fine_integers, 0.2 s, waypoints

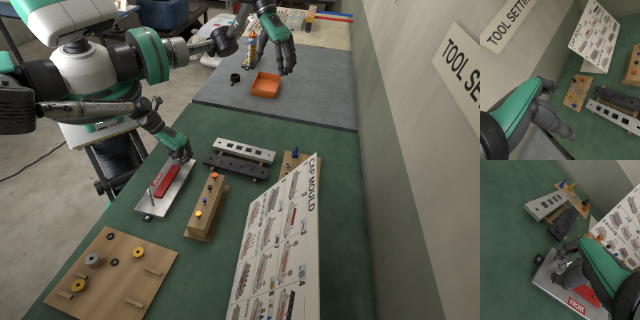R 305 158 41, 2 -3 -100, 73 68 -1, 26, tips 15 25 124, 24 65 125, 6 66 125, -10 43 56, -22 42 51. L 400 461 350, 0 0 -100, -100 0 0, 96, tips 15 12 123, 21 -106 124, 4 -106 125, -13 -107 122, -28 -104 102. Base. Camera 968 -104 702, -56 46 -70, 60 80 4
30508,15842,4141,12386,28600,-274,2592,1534,2495,12440,2450,6528,12515,628,6646,12544,-1017,4315,5582,-2184,4172,5088,40033,46101,35028,22205,-22220,-2,9600,1502,1197,12309,2111,-10564,12424,396,-10618,12530,-1256,-10691,12154,-2807,-10440,10220,0,0,0

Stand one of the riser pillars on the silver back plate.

30509,15848,4047,12392,28603,-296,2868,1534,2295,12440,2450,6728,12515,700,6786,12548,-1023,4290,5574,-2111,4089,5173,40056,46111,35020,22205,-22220,0,9600,1502,1197,12309,2111,-10564,12424,396,-10618,12530,-1256,-10691,12154,-2807,-10440,10220,-1,-8,1
